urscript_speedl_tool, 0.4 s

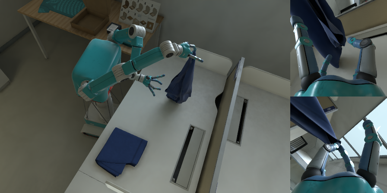R 339 770 834, 83 39 41, 35 -92 17, 0, tips 0 -4 124, 75 0 121, 0 5 121, -83 0 119. L 182 1095 811, 94 18 -30, -21 -37 -91, 60, tips 0 37 123, 92 0 112, 0 -36 123, -92 0 112. Base. Camera 1392, 6 84 55, 100 -7 0

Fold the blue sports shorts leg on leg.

speedl(in_tool([0.000, 0.000, 0.000, 0.00, 0.00, 0.00]), a=5) # right
rq_move(255) # right
set_thumb([0.000, 0.000, 0.000]) # right
set_index([0.000, 0.000, 0.000]) # right
set_middle([0.000, 0.000, 0.000]) # right
set_ring([0.000, 0.000, 0.000]) # right
speedl(in_tool([-0.007, 0.003, 0.012, -0.02, 0.07, 0.06]), a=5) # left
rq_move(133) # left
set_thumb([0.000, 0.000, 0.000]) # left
set_index([0.000, 0.000, 0.000]) # left
set_middle([0.000, 0.000, 0.000]) # left
set_ring([0.000, 0.000, 0.000]) # left
set_base([0.000, 0.000, 0.000])
